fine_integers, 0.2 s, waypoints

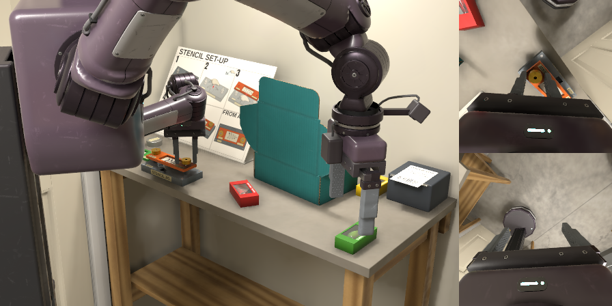R 418 -293 321, 0 0 -100, 0 -100 0, 110. L 275 548 64, 0 0 -100, -99 14 0, 37. Base. Camera 91 -1088 753, 17 91 -38, 98 -19 -1
41837,-29338,32146,-31411,-4,34,11000,27465,54835,6389,-20518,23729,15,3715,0,0,0

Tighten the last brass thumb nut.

41853,-29363,32138,-31409,-4,21,11000,27467,54881,6380,-21309,23047,18,2115,-15,9,2
